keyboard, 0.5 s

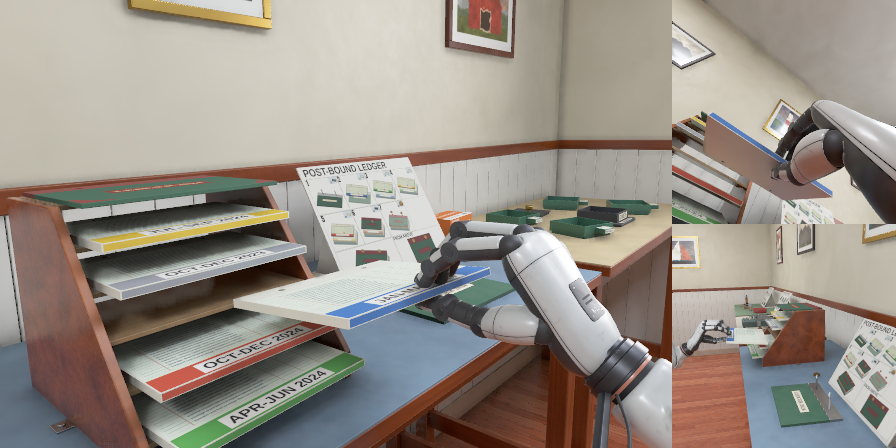R 101 170 579, -73 11 67, -8 -99 7, 5, tips 17 38 180, 29 64 169, 7 64 163, -17 68 166, -39 81 155. Base. Camera 351, 0 18 98, 100 2 0

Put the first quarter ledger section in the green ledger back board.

> d70 r18 w95 l1 x5
